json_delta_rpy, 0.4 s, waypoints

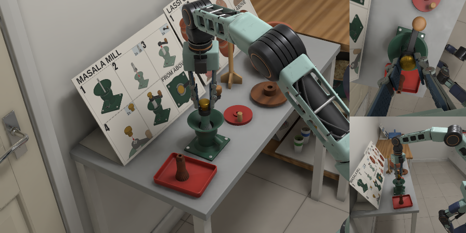R 630 -49 175, 0 0 -100, -70 -71 0, 31. Camera -358 805 1202, 62 -46 -64, -65 -75 -9

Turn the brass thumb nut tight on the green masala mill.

{"arm": {"position": {"x": -0.3, "y": 0.5, "z": -0.3}, "rotation": {"roll": 0.0, "pitch": 0.0, "yaw": -0.7}, "grip": 0.37}}
